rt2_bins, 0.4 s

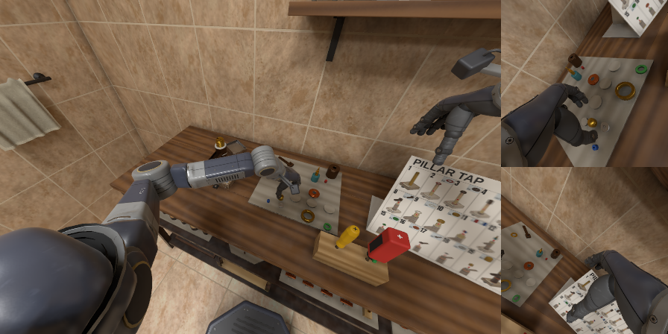R 532 -261 388, 0 0 -100, 100 0 0, 96, tips 15 -12 123, 21 106 124, 4 106 125, -13 107 122, -28 104 102. L 533 17 96, 1 1 -100, -79 61 0, 57, tips 15 -11 125, 24 -82 125, 6 -83 125, -10 -41 66, -21 -39 60. Base. Head 18 44. Camera 112 25 613, 68 22 -70, 31 -95 0

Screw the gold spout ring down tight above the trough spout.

0 128 128 128 128 128 128 0 128 128 128 128 128 128 128 128 128 128 128 128 128 128 128 112 73 107 127 130 131 103 128 128 128 128 128 128 128 128 128 128 128 128 128 128 128 128 128 128 128 128
